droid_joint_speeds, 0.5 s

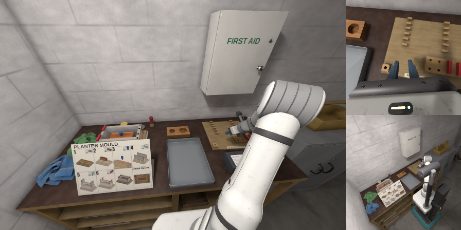R joints 41 27 110 55 34 -99, 554 -297 133, 54 13 -83, 23 -97 0, 24. Torso joints 477. Base. Head -5 36. Camera 11 142 704, 81 -7 -59, -9 -100 0

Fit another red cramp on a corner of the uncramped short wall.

[0.28, 0.28, -0.47, -0.21, 0.07, 0.32, 0.78, 0.000, 0.000, 0.000, 0.000, 0.00, 0.00]
